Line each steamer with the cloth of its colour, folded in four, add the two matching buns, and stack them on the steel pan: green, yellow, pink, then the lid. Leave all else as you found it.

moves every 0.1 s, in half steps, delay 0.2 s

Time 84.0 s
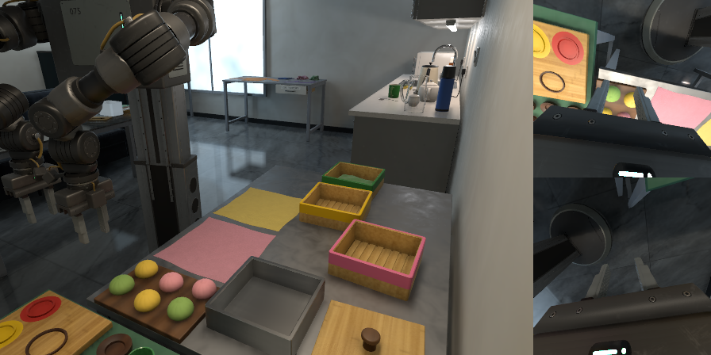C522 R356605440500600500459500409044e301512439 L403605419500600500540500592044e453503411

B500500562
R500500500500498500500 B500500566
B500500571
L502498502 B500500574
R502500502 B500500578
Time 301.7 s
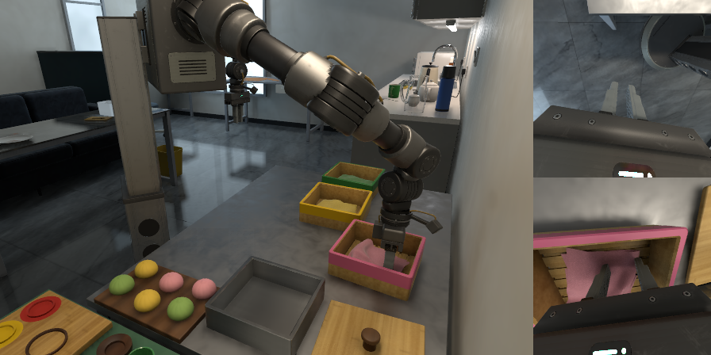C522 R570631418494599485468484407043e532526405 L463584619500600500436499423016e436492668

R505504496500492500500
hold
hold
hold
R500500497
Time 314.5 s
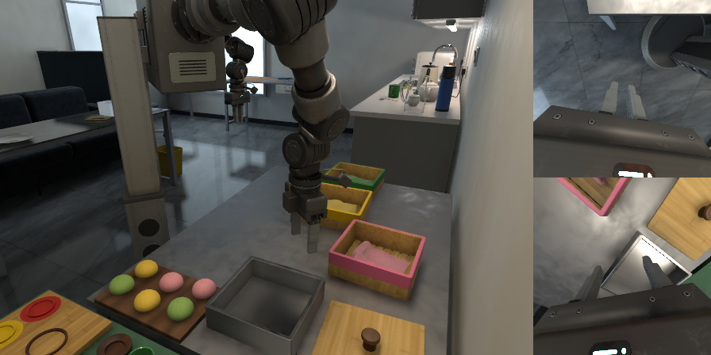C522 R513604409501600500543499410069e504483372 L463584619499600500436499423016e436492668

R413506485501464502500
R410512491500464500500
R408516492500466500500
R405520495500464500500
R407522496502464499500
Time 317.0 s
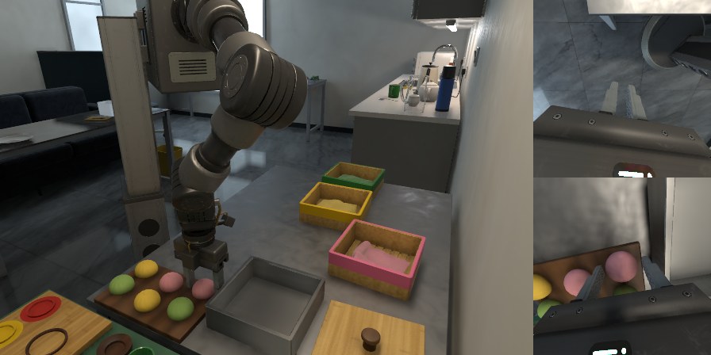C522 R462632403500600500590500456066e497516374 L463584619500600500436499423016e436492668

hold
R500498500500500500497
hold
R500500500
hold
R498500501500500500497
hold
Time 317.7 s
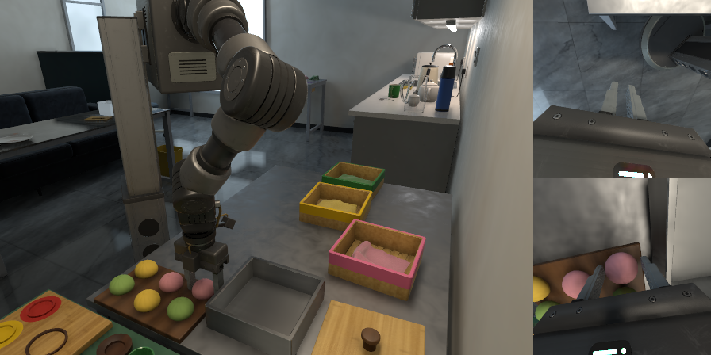C522 R462632403500600500590500456060e497517374 L463584619500600500436499423016e436492668

R500500500500500500497
hold
R500500500500500500497
hold
R500500500500500500497
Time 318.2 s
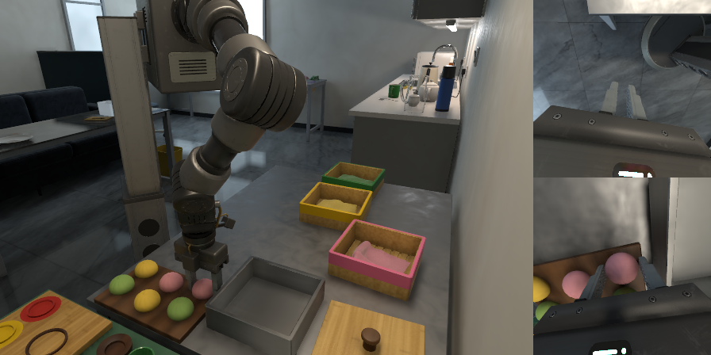C522 R462632403500600500590500456055e497517374 L463584619500600500436499423016e436492668

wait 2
R500500500500500500497
hold
R500500500500500500497
hold
R500500500500500500497
hold
R500498500500500500497
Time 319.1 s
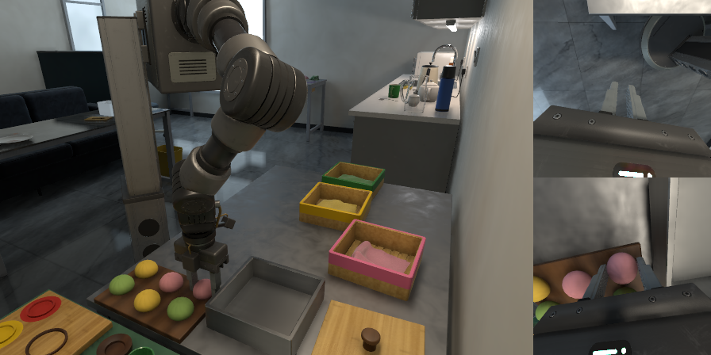C522 R462632403500600500590500456049e497517374 L463584619500600500436499423016e436492668

R500484500
R503466500500500500497
R511440501
R522418505500502500497
R546414509
R570426513501502502497
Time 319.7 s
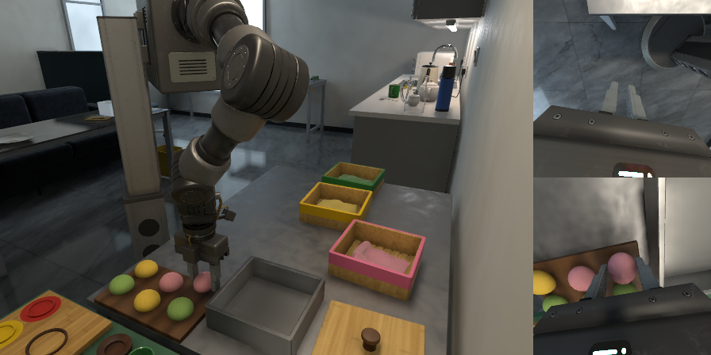C522 R463623403500600500590500456046e499506372 L463584619500600500436499423016e436492668

R584452514
R589476518502502499497
R598488519502502499500
R605490518500502500500
R610492518498504501497
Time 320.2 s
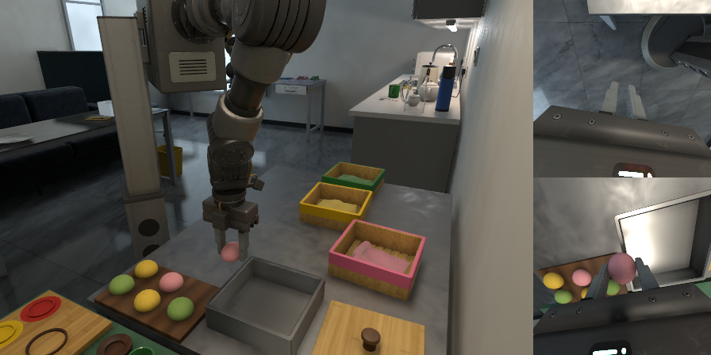C522 R483609407500600501589500455045e503487371 L463584619499600500436499423016e436492668

R613494519
R610498518500502500500
R609500520500502500500
R609500520500504500497
R612500520
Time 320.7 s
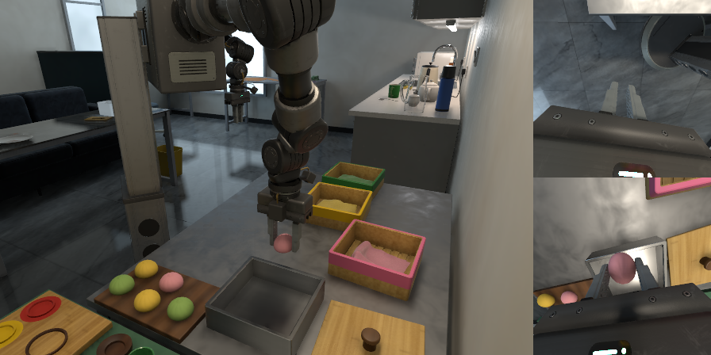C522 R515608413500600501588500452044e506490372 L463584619500600500436499423016e436492668

R610504518498502501500
R612504520498502501500
R605506521500502500500
R600510519499504498500e543542537
R592522515
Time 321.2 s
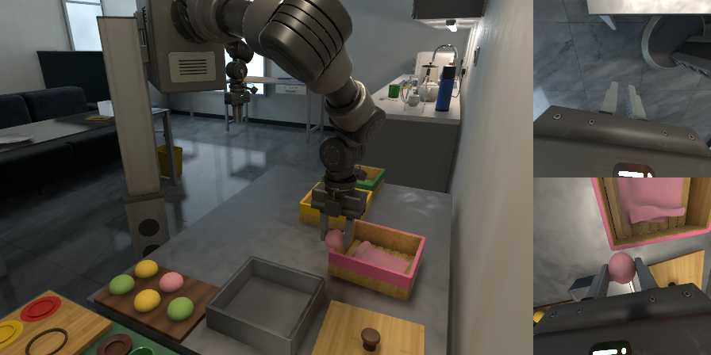C522 R542608418499600501587501450043e515502379 L463584619500600500436499423016e436492668

R585538516
R561562512500500500500
R543578509
R523570502
R507548499
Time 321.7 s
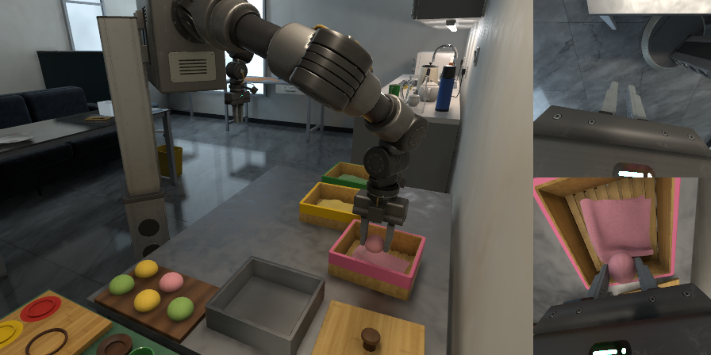C522 R563619422499600501586501449043e525516392 L463584619499600500436499423016e436492668

R497524497
R496508498499502498500
hold
hold
R504500505500500500504
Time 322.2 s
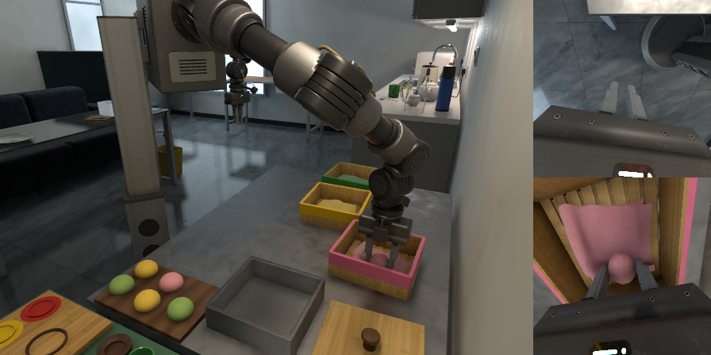C522 R565628422500600500585500448043e526520394 L463584619500600500436499423016e436492668

R505500509
R507502512500498500500
R507506515
R504510512
R501514502499500498500
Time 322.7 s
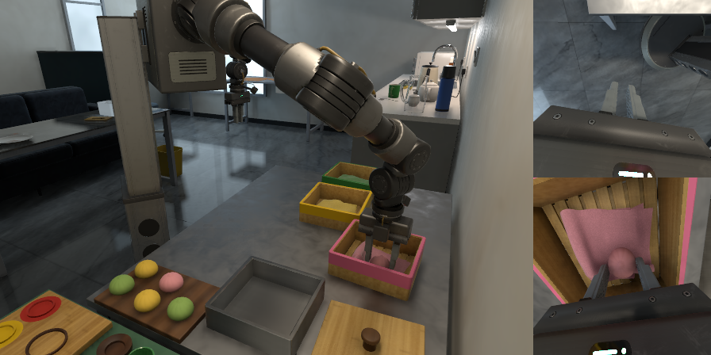C522 R567628424500600500586500449047e527521396 L463584619500600500436499423016e436492668

R498514494
R495512494
R494510492
R495508491
hold
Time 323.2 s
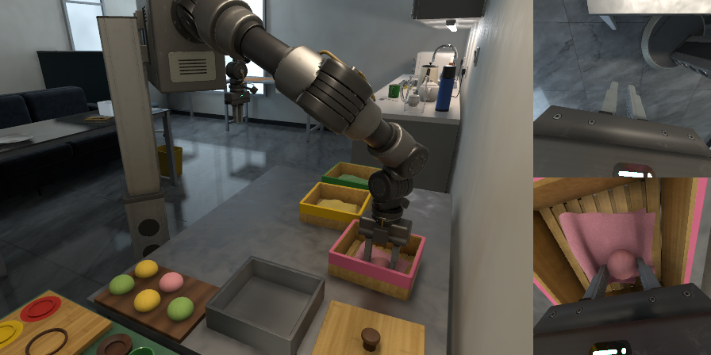C522 R566630424501600500586499448049e527523397 L463584619500600500436499423016e436492668

R496506495
R496506495
hold
hold
hold
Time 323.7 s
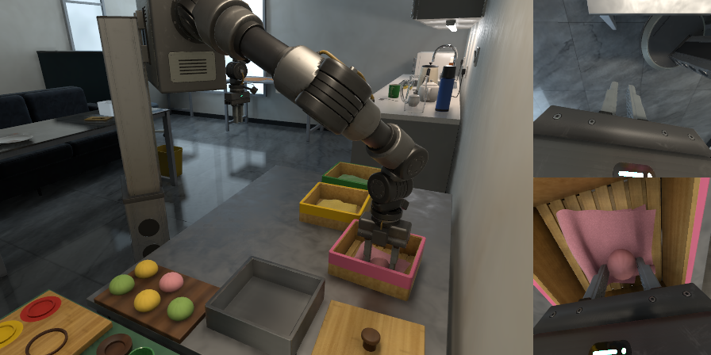C522 R566631423501600500586499449048e526523396 L463584619500600500436499423016e436492668

hold
hold
R500500500
hold
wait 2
R500500500
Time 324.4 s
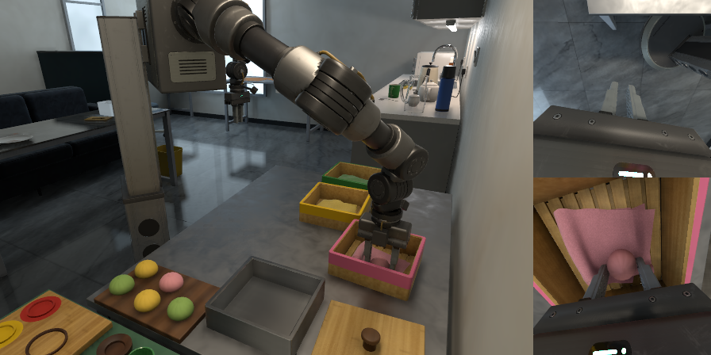C522 R566631423501600500586499449048e526523396 L463584619500600500436499423016e436492668

hold
hold
hold
R500500500500500500517
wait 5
R498492501
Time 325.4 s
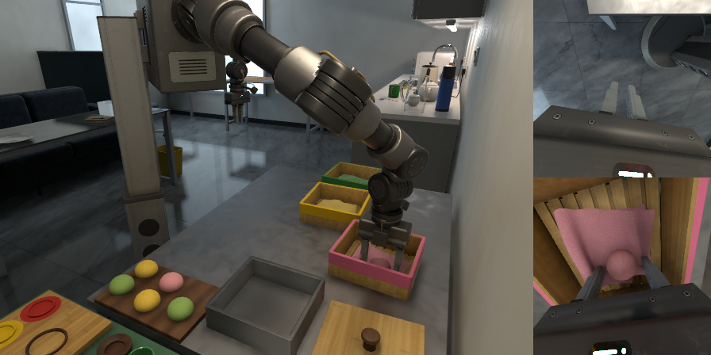C522 R566631423500600500586500449065e526523396 L463584619499600500436499423016e436492668

R496478501
R494458499500500500503
R490440498
R469426497
R442422495
R420446490501498502500
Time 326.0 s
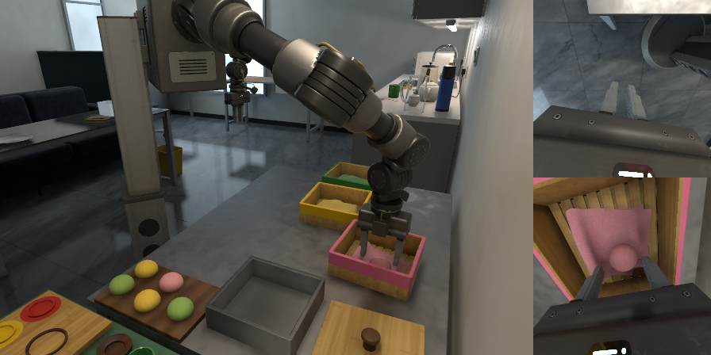C522 R564620423501600500586499449068e524514390 L463584619499600500436499423016e436492668

R409470489
R400484488501498502500
R399490490
R395494488501496502500
R392494487
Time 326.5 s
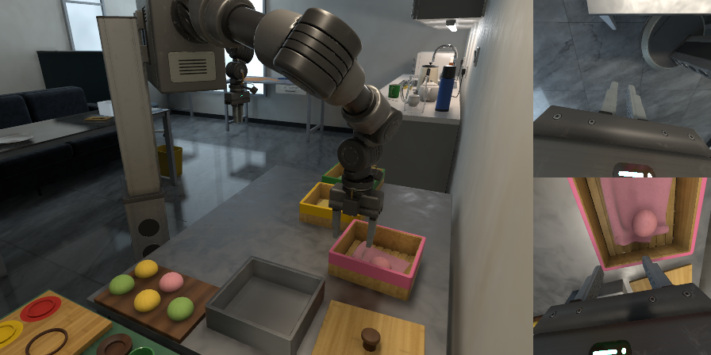C522 R542610420501600500587499450068e514502378 L463584619499600500436499423016e436492668

R389494487
R387496488500498500500
R390498489
R390498489501498502500
R390500489501498502500
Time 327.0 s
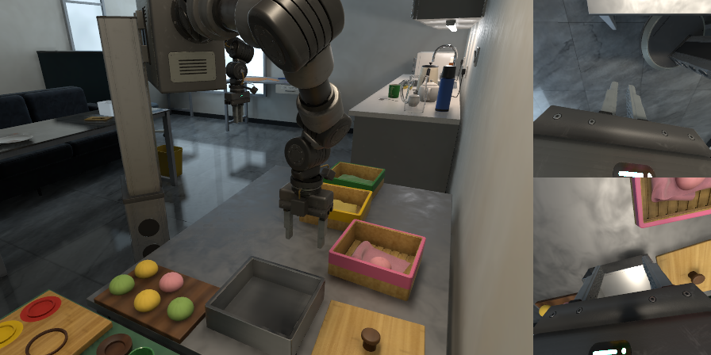C522 R513608417501600500588499452068e507492373 L463584619500600500436499423016e436492668

R390502489
R389502487500498500500
R387502488500496500500
R387502488
R392504487
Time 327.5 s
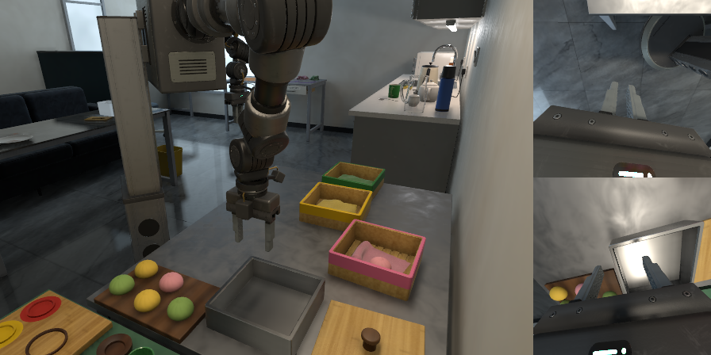C522 R483608414500600500589500454068e503492371 L463584619499600500436499423016e436492668

R396506487502498499500
R403508489e456576500
R406516489499498498500
R414528490499498498500
R430554493
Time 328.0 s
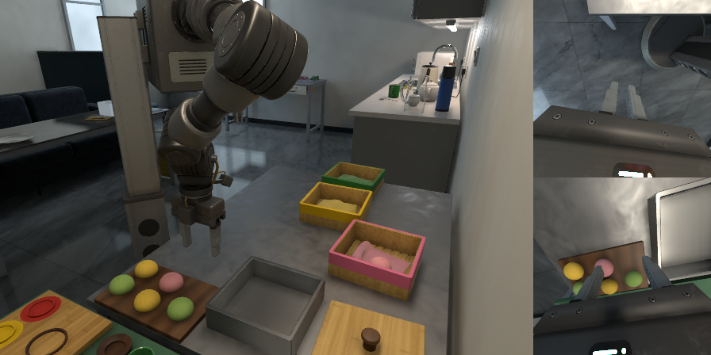C522 R455610410499600500589501455068e492510370 L463584619500600500436499423016e436492668

R451578496
R475582497
R492574499
R500554500
R501534502
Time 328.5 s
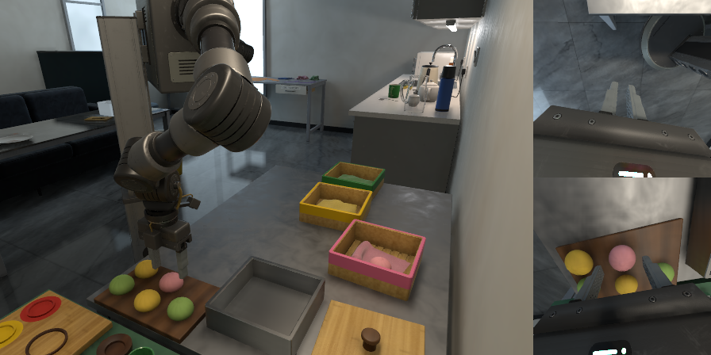C522 R441627408500600500590500456068e483526374 L463584619500600500436499423016e436492668

R501514502
R500504500
hold
hold
R502500499500500500478
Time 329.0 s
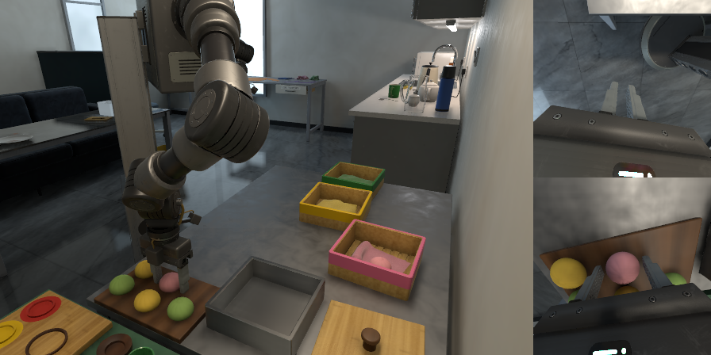C522 R441633408500600500590500456068e483529375 L463584619500600500436499423016e436492668

R502498499
R502496499500498500500
hold
hold
hold
hold
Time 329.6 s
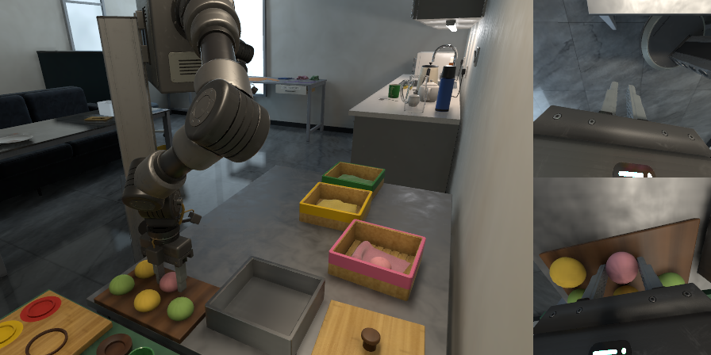C522 R441632408500600500590500457050e483528375 L463584619500600500436499423016e436492668

hold
R500490500
R503478500
R503460500
R507444502e516470487
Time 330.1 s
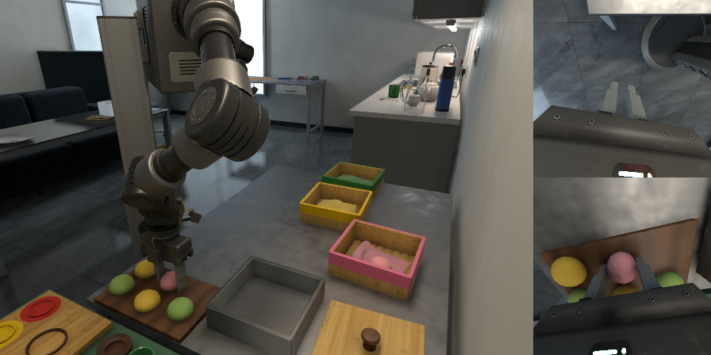C522 R441630408500600500590500457047e484527375 L463584619500600500436499423016e436492668

R526426507
R547418511500502500500
R564432512
R578456517
R588478519500502500500
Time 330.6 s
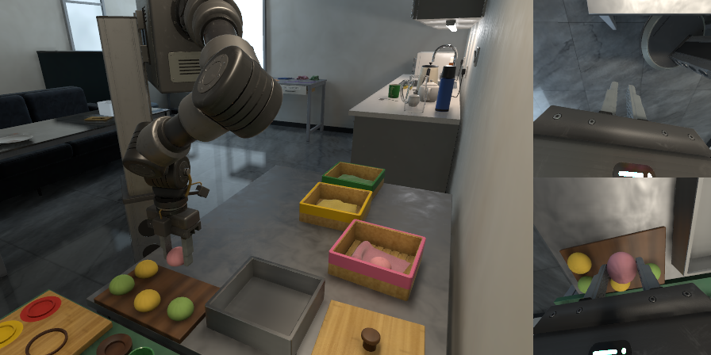C522 R450612410499600500590500456047e491513371 L463584619500600500436499423016e436492668

R592488521
R599492523502502499500
R603492522
R609492523501502502500
R610494521
